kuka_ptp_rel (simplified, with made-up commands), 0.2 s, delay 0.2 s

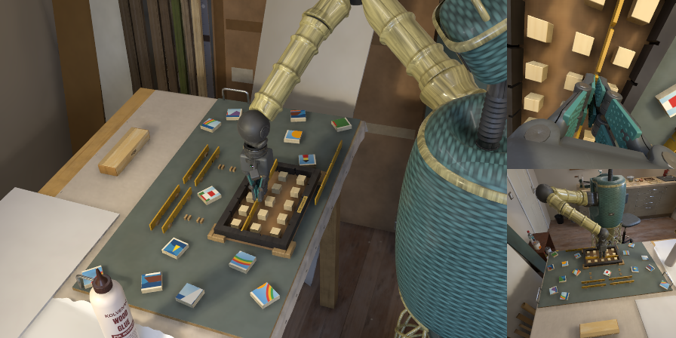R joints 122 39 44 122 -80 -58 -21, 612 -159 981, 0 -1 -100, 100 2 0, 4. Torso joints 715. Base. Camera 86 961 2073, 34 -70 -63, -92 -38 -8

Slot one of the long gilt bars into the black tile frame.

PTP_REL {A1 -0.22, A2 -0.09, A3 -0.18, A4 -0.09, A5 -0.22, A6 0.26, A7 0.05}
GRIP(0.0)
